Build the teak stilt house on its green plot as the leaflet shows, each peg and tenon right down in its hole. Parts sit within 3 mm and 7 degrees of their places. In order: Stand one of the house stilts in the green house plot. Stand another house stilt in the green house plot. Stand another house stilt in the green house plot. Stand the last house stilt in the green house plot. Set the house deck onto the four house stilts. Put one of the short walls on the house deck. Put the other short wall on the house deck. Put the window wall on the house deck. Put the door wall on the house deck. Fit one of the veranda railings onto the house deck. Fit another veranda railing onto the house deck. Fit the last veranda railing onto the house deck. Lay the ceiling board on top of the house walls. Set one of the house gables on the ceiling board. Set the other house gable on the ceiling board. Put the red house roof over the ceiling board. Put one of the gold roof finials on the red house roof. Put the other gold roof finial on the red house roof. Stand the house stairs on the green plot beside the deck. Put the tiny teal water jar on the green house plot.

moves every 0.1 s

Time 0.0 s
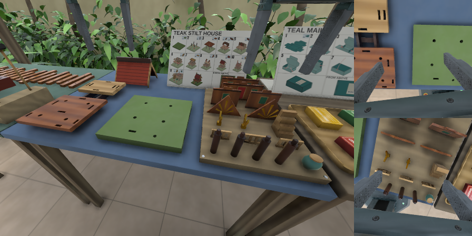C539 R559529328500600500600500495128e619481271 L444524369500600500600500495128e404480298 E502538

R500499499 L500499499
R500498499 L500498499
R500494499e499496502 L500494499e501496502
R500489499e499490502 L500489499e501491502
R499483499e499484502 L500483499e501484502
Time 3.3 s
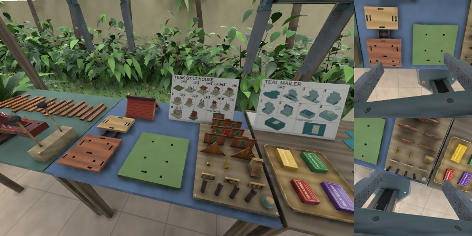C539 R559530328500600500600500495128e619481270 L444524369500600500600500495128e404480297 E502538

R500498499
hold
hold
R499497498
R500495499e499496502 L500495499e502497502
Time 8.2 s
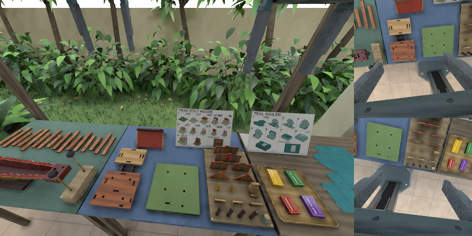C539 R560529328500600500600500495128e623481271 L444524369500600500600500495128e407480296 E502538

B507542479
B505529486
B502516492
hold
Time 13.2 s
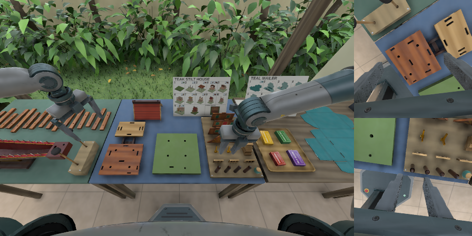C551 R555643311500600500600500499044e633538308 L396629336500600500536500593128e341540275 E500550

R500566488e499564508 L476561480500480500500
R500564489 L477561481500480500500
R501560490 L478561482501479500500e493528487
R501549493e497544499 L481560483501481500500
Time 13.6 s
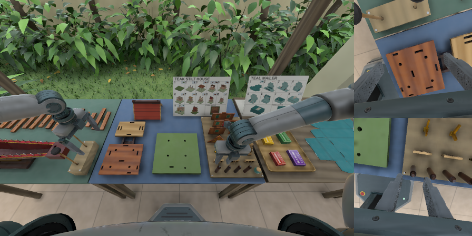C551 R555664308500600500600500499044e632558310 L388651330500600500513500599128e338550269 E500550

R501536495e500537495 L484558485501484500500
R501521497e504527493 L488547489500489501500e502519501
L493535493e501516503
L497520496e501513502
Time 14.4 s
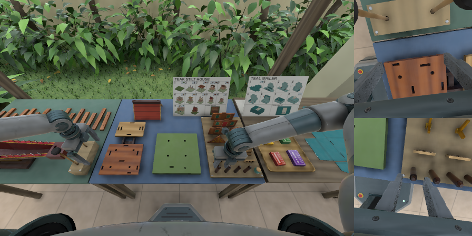C551 R555672307500600500600500499044e632569308 L384668326500600500500500600128e338558268 E500550

hold
hold
R501499499 L501498499
L501497499
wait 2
R501499499
hold
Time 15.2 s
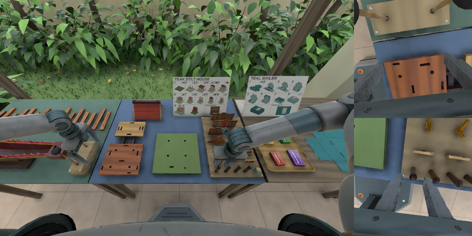C551 R555672307500600500600500499044e632569308 L384668326500600500500500600128e338558268 E500550

hold
R501508499
R501517499
R501526499
R500528499
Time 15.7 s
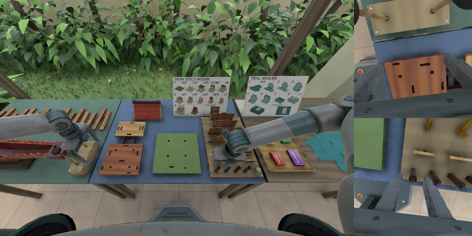C551 R555676307500600500600500499044e632572308 L384668326500600500500500600128e338558268 E500550

R500526499
R501522499
R501514499
hold
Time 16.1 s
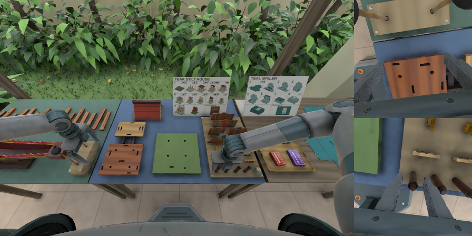C551 R555684307500600500600500499044e630577308 L384668326500600500500500600128e338558268 E500550

hold
R501499499500499499460
R501499499500499499460
R500499499500500500460
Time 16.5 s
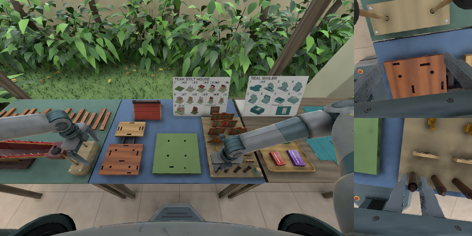C551 R555685307500600500600500500026e630577308 L384668326500600500500500600128e338558268 E500550

R500500499500500500483
hold
hold
R501490499
R500480499
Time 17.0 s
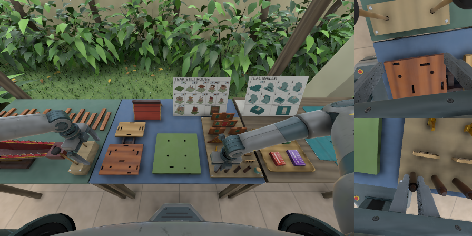C551 R555684307501600500600499500016e630577309 L384668326500600500500500600128e338558268 E500550

R493471504e498482507
R484469511e489481515
R470474521e473483527
R457481529e460487535
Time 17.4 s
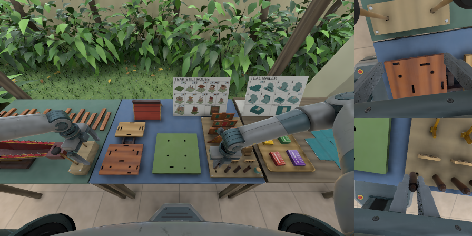C551 R552676310500600500600500500016e627571313 L384668326500600500500500600128e337558268 E500550

R449488536
R445492537
R445495538501501501500
R445497538
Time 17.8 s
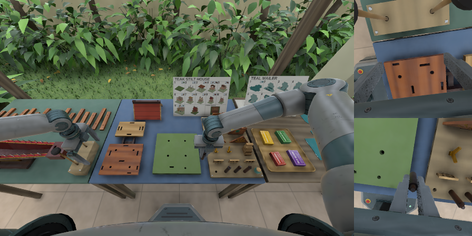C551 R533672323501600500600499500016e610569324 L384668326500600500501500600128e338558268 E500550

R445499538
R445499538
R445499538e445502519
R444499538e443501517
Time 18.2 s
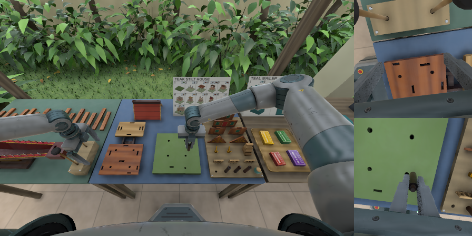C551 R517672335500600500600500499016e592571332 L384668326500600500500500600128e338558268 E500550

R445500538
R445502538
R448507536
R453512533
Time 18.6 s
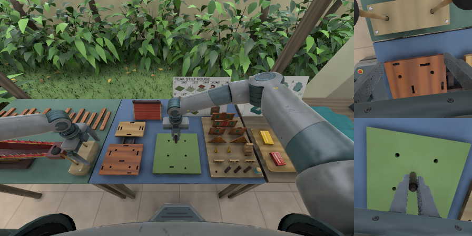C551 R496673350501600500600499499016e573572336 L384668326500600500500500600128e338558268 E500550

R465516524
R478518516
R490513507
R497507502
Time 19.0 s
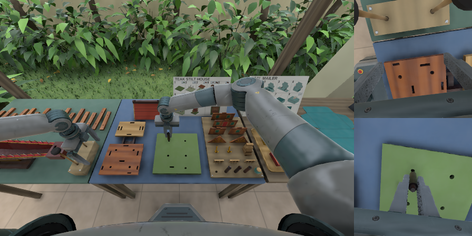C551 R486678357500600500600500499016e562577336 L384668326500600500500500600128e338558268 E500550

hold
hold
hold
R501502500
R502506501
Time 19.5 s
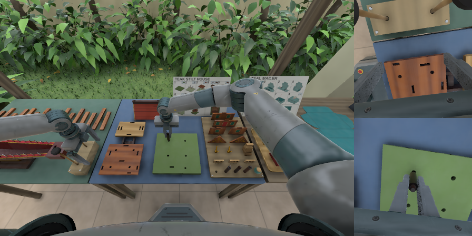C551 R485679357500600501600500499016e561578336 L384668326500600500500500600128e338558268 E500550

R502509501499500500500
R502510500
R501511499
R501510499
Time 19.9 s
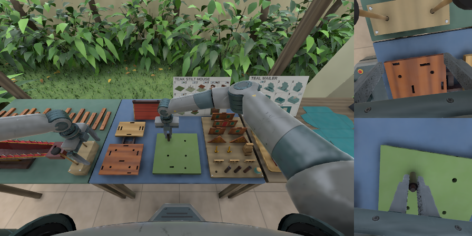C551 R486682357500600499600500499016e560580336 L384668326500600500500500600128e338558268 E500550

R501507499
hold
hold
hold
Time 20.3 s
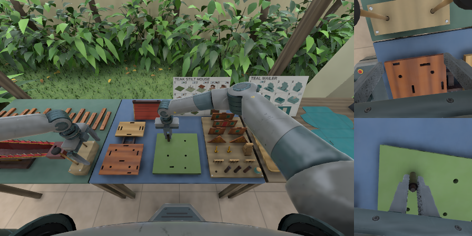C551 R485684358500600500600500499016e560581336 L384668326500600500500500600128e338558268 E500550

R501502499500501500522
hold
R501502499
hold
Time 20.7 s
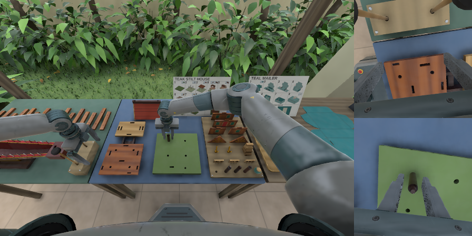C551 R486685357500600499600500498038e560581335 L384668326500600500501500600128e338558268 E500550

R501496499
R501484499
R502471499
R503458498
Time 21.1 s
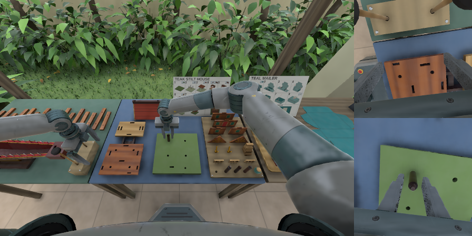C551 R486681357500600500600500498038e561579336 L384668326500600500500500600128e338558268 E500550

R508454495
R521459487
R536469478500499500500
R550480470
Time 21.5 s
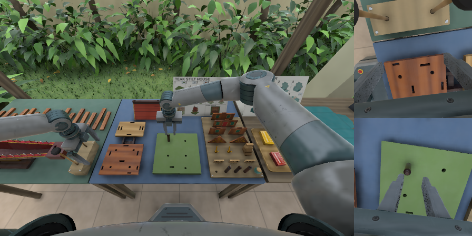C551 R489668355500600500600500498038e570570337 L384668326500600500500500600128e338558268 E500550

R558488465
R561494462
R562497462499500500503e560492485
R563499462e558493482
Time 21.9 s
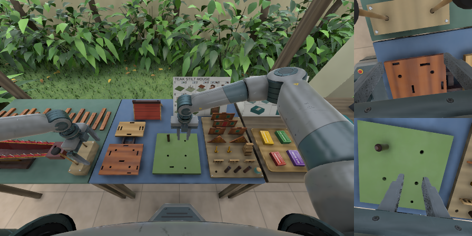C551 R508664344500600501600500499038e590566334 L384668326500600500501500600128e338558268 E500550

R563500462e557493479
R563500461
R562500462
R562500462
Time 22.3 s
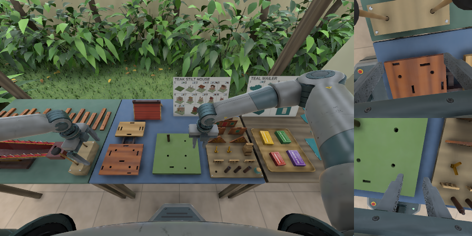C551 R529664331500600500600500499041e610564325 L384668326500600500500500600128e338558268 E500550

R562500462500500500503
R563501462
R562503462e555497454
R560507463e551497452
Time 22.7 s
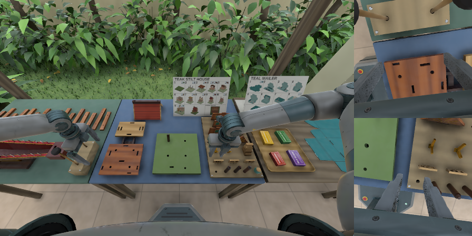C551 R552665317499600501600501499044e631564311 L384668326500600500501500600128e338558268 E500550

R555512466
R542517474
R528519482
R514514491
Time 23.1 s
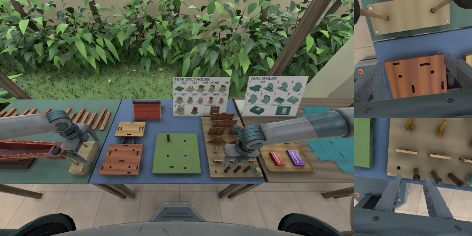C551 R566669309499600500600501499044e643565297 L384668327500600500500500600128e337558269 E500550

R506507496
hold
hold
hold
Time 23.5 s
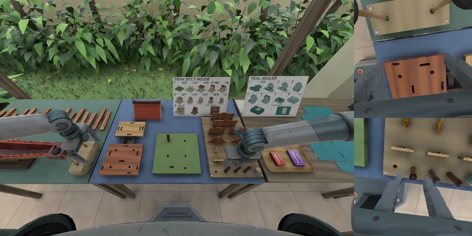C551 R569672307500600500600500499044e644566295 L384668326500600500500500600128e338558268 E500550

R500508499
R501517500500499500500
R501526500
R501528500
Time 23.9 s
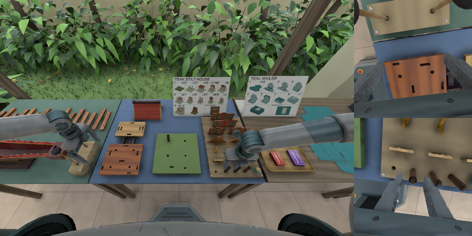C551 R569678307500600500600500500044e643569296 L384668326500600500500500600128e338558268 E500550

R500527499
R500522499501500499500
R501513499
R501506499
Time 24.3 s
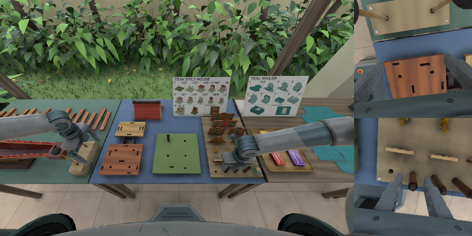C551 R569685307501600500600499500044e641574297 L384668326500600500500500600128e337558268 E500550

hold
R500500499500500500460
R500499499500500500460
R500499499500500500460
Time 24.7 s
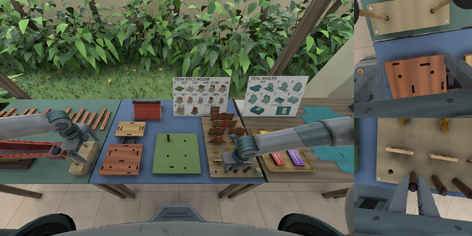C551 R569685307501600500600499500017e641574297 L384668326500600500500500600128e337558268 E500550

R500499499500500501483
hold
hold
hold
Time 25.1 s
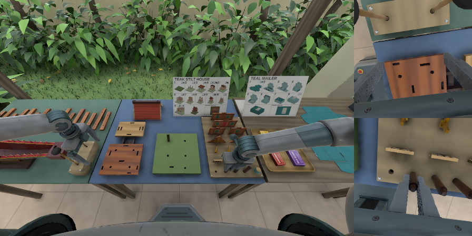C551 R569685307500600500600500500016e641574297 L384668326500600500500500600128e338558268 E500550

R501489499e499491503
R500479500e502485502
R495468504
R488465510
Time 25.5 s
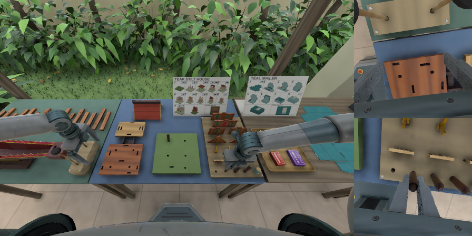C551 R569679308500600501600500500016e642570297 L384668326500600500500500600128e337558268 E500550

R474467521
R463474532
R453484541
R449492544
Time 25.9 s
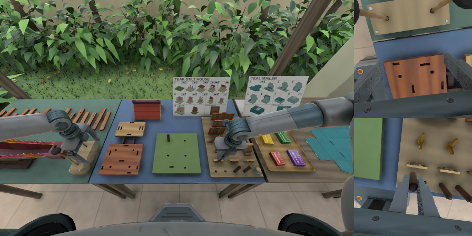C551 R556670319500600500600500500016e634566307 L384668327500600500500500600128e337558268 E500550

R447497545e448499544
R447500545e445500541
R447501545
R447502545
